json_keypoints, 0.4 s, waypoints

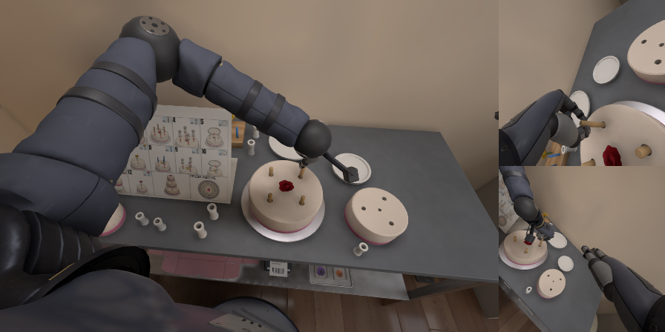R 446 -262 414, 0 2 -100, 83 56 2, 29, tips 55 104 74, 27 143 97, 4 154 102, -18 145 98, -40 123 85. L 544 55 158, 5 24 -97, -96 29 2, 2, tips 15 -33 124, 16 -54 125, 6 -46 63, -10 -43 56, -22 -42 51. Base. Head 25 53. Camera 117 31 665, 55 26 -80, 42 -91 0
{"right": {"points": [445.2, -264.5, 534.1, 425.2, -275.3, 413.7, 466.2, -247.7, 414.5], "thumb": [55.5, 103.9, 74.4], "index": [26.5, 143.1, 97.0], "middle": [4.1, 153.7, 101.9], "ring": [-17.6, 144.7, 97.7], "little": [-40.2, 122.8, 85.0]}, "left": {"points": [538.1, 26.0, 274.3, 533.7, 58.3, 158.3, 554.8, 52.0, 157.8], "thumb": [14.9, -32.9, 123.6], "index": [16.3, -54.3, 125.2], "middle": [6.3, -45.5, 62.9], "ring": [-9.8, -42.8, 55.6], "little": [-21.7, -41.6, 50.7]}, "base": [0.0, 0.0, 0.000], "head": [0.437, 0.923]}

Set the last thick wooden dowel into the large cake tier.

{"right": {"points": [446.1, -263.9, 534.2, 425.8, -275.0, 413.8, 467.3, -247.0, 414.6], "thumb": [55.9, 103.7, 74.4], "index": [26.5, 143.2, 96.9], "ring": [-17.4, 144.8, 97.8], "little": [-40.0, 121.7, 86.0]}, "left": {"points": [538.2, 26.3, 276.3, 529.9, 59.7, 160.4, 558.3, 51.2, 159.7], "thumb": [15.0, -28.3, 123.8], "index": [15.2, -60.3, 125.6], "middle": [6.3, -44.6, 63.2], "ring": [-9.9, -41.7, 55.7], "little": [-21.4, -41.6, 50.7]}, "head": [0.429, 0.923]}
